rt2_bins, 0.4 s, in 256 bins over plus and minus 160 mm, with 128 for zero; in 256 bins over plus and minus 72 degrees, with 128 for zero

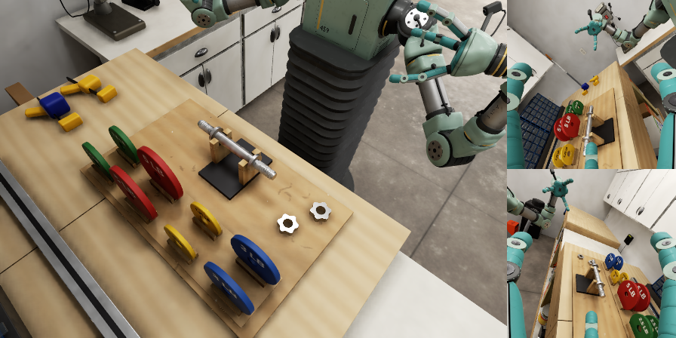R 400 -279 381, 19 98 -7, 98 -19 -5, 142, tips 0 -82 147, 71 41 147, -71 41 147. L 313 288 373, 22 -97 -7, -95 -20 -25, 142, tips 0 82 147, 71 -41 147, -71 -41 147. Base. Camera 988 457 738, -43 -40 -81, -69 73 1

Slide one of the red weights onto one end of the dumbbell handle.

0 131 129 127 128 128 128 0 128 128 128 128 128 128 128 128 128 131 128 127 128 128 128 0 128 128 128 128 128 128 128 128 128 178 140 139
